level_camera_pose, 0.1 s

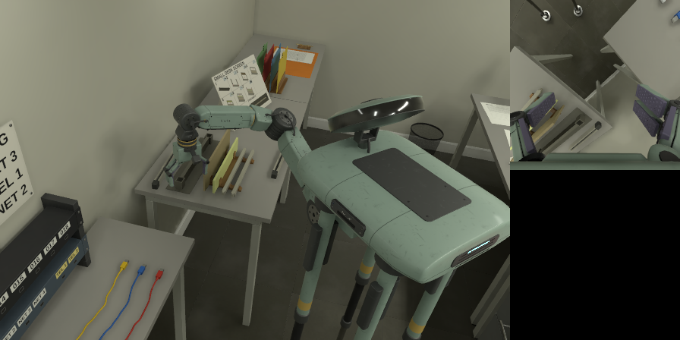R -166 931 1194, 0 100 0, -86 0 -52, 120. Base. Camera 1188, 5 59 80, 100 -8 0
R459733548500600500414500448120 B500500500

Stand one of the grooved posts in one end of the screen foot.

R458733548 B539461514
